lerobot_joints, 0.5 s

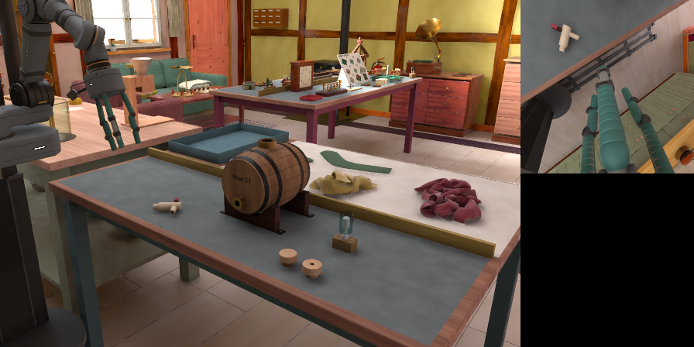R joints -90 85 14 105 -13 48 -112, 487 190 1055, 34 2 -94, 90 26 34, 64. Torso joints 767. Base. Camera 1544 -521 1382, -59 74 -32, 78 63 0
{"j1.pos": -90.1, "j2.pos": 85.2, "j3.pos": 14.4, "j4.pos": 104.5, "j5.pos": -13.5, "j6.pos": 47.6, "j7.pos": -112.2, "grip.pos": 50, "t1.pos": 767.0, "forward.pos": 0.0, "left.pos": 0.0, "turn_left.pos": 0.0}

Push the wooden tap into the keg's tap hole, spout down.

{"j1.pos": -93.4, "j2.pos": 77.1, "j3.pos": 28.4, "j4.pos": 100.0, "j5.pos": -16.0, "j6.pos": 41.6, "j7.pos": -76.3, "grip.pos": 50, "t1.pos": 767.0, "forward.pos": 0.0, "left.pos": 0.0, "turn_left.pos": 0.0}
